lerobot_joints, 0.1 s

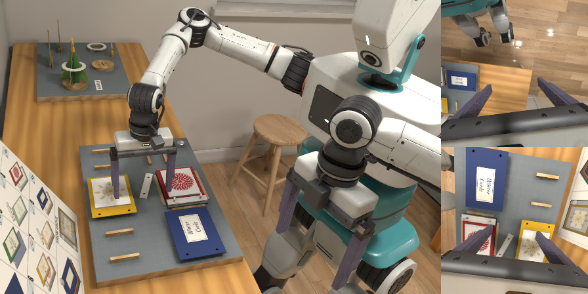R joints 110 49 -120 96 -78 75 -32, 483 -278 83, -1 1 -100, 96 -26 -1, 120. L joints 121 44 -97 108 -64 97 -116, 400 183 260, 0 0 -100, 0 100 0, 128. Torso joints 329. Base. Camera 872 478 792, -53 -65 -55, -82 56 12
{"right_j1.pos": 109.8, "right_j2.pos": 48.5, "right_j3.pos": -119.6, "right_j4.pos": 96.2, "right_j5.pos": -77.6, "right_j6.pos": 74.7, "right_j7.pos": -32.1, "right_grip.pos": 94, "left_j1.pos": 121.1, "left_j2.pos": 43.9, "left_j3.pos": -97.1, "left_j4.pos": 107.9, "left_j5.pos": -64.5, "left_j6.pos": 97.0, "left_j7.pos": -115.8, "left_grip.pos": 100, "t1.pos": 328.6, "forward.pos": 0.0, "left.pos": 0.0, "turn_left.pos": 0.0}

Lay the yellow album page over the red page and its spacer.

{"right_j1.pos": 106.5, "right_j2.pos": 44.5, "right_j3.pos": -118.1, "right_j4.pos": 84.3, "right_j5.pos": -76.2, "right_j6.pos": 75.2, "right_j7.pos": -39.6, "right_grip.pos": 94, "left_j1.pos": 121.0, "left_j2.pos": 43.9, "left_j3.pos": -97.2, "left_j4.pos": 107.9, "left_j5.pos": -64.4, "left_j6.pos": 97.0, "left_j7.pos": -115.8, "left_grip.pos": 100, "t1.pos": 328.5, "forward.pos": 0.0, "left.pos": 0.0, "turn_left.pos": 0.0}
